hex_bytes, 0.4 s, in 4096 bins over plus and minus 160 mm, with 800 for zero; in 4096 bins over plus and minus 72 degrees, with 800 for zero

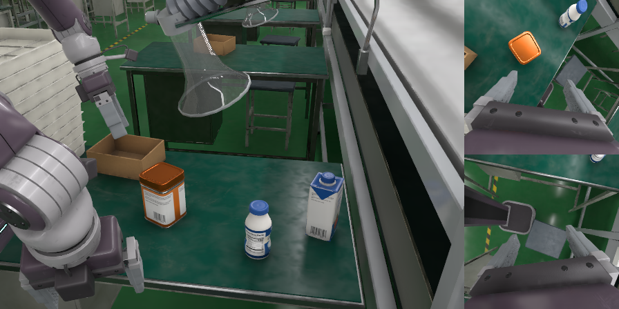R -173 395 373, -4 93 36, 97 -5 22, 94. L -247 380 818, 35 92 -16, 21 -25 -95, 94. Camera 653, 0 48 88, 100 0 0

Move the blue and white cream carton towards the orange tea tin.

7018D19167DE6E66500008807748F5895767A05000
